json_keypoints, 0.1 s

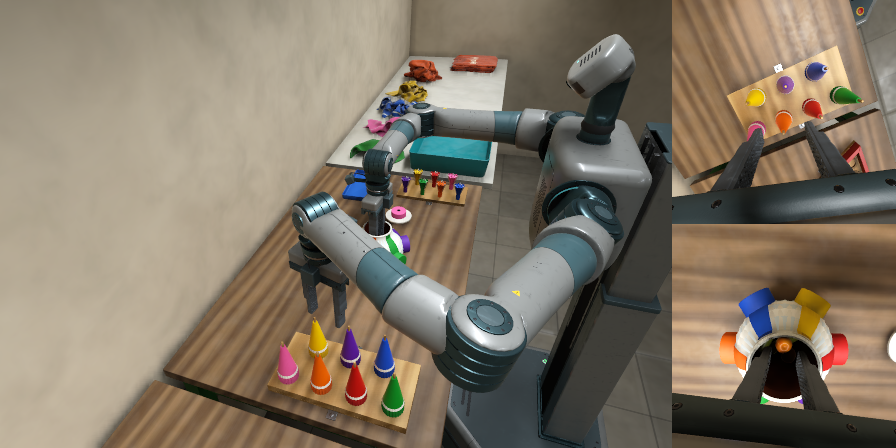R 557 11 122, 0 0 -100, -13 -99 0, 38. L 546 462 251, 0 0 -100, -96 26 0, 62. Base. Camera 285 1012 930, 31 -75 -59, -94 -34 -5
{"right": {"points": [556.0, 11.0, 241.8, 560.5, 39.5, 121.8, 552.7, -17.9, 121.9]}, "left": {"points": [545.7, 462.9, 370.7, 506.0, 473.2, 250.7, 585.1, 451.5, 250.8]}, "base": [0.0, 0.0, 0.000]}

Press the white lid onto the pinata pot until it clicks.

{"right": {"points": [556.1, 11.1, 269.7, 560.5, 39.5, 149.6, 552.7, -17.9, 149.8]}, "left": {"points": [545.9, 462.3, 399.2, 506.2, 472.7, 279.3, 585.3, 451.0, 279.2]}, "base": [0.0, 0.1, 0.000]}
